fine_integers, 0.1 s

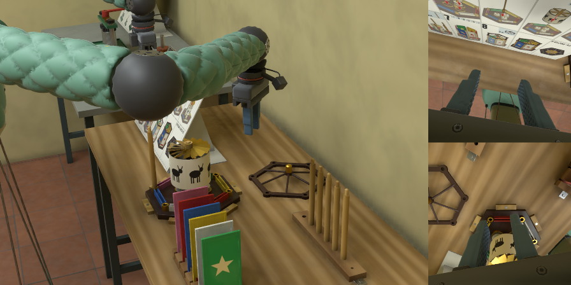R 738 -307 262, 0 0 -100, -73 -69 0, 29. L 607 223 272, 0 0 -100, 0 -100 0, 50. Base. Camera 192 -1670 920, 28 86 -43, 94 -33 -4
73803,-30688,26236,28833,-12454,-72,2866,60669,22334,27194,-31414,61,56,5031,0,0,0

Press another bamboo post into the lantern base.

77895,-34853,26165,28808,-12456,18,2866,60646,22318,27226,-31416,61,46,5031,-3,-4,0
